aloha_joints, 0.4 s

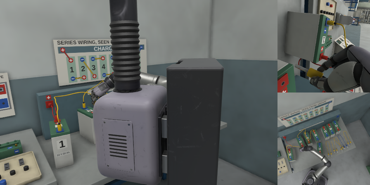R joints 102 113 91 110 -63 -59 -93, 401 -426 241, 61 -26 -75, 35 94 -4, 4, tips 14 28 105, 13 51 106, 6 38 53, -8 36 48. Torso joints 703. Base. Camera -119 422 503, 31 -92 -22, -95 -31 -4
[1.785, 1.976, 1.591, 1.919, -1.099, -1.035, -1.620, 0.05, 0.014, 0.028, 0.105, 0.013, 0.051, 0.106, 0.006, 0.038, 0.053, -0.008, 0.036, 0.048, 0.703, 0.000, 0.000, 0.000]

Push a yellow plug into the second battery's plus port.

[1.869, 2.012, 1.425, 1.843, -0.999, -0.845, -1.912, 0.00, 0.014, 0.035, 0.102, 0.014, 0.045, 0.104, 0.006, 0.038, 0.054, -0.008, 0.036, 0.048, 0.703, 0.000, 0.000, 0.000]
